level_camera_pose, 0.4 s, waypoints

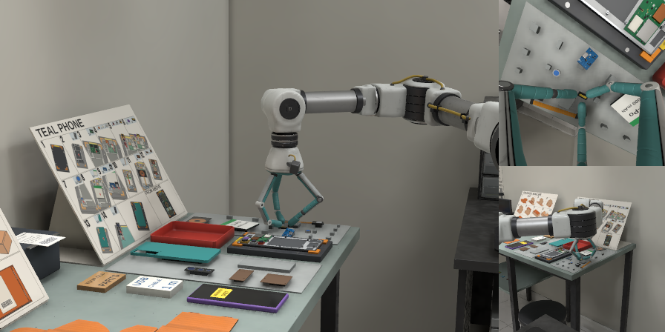R 80 488 1694, 0 100 0, -96 0 28, 18, tips 0 -16 167, 13 7 167, -13 8 167. Base. Camera 476, 0 19 98, 100 0 0
R520622673500600500404500528018t500500500i500500500m500500500 B500500500

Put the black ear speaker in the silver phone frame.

R520624673500600500404500529018
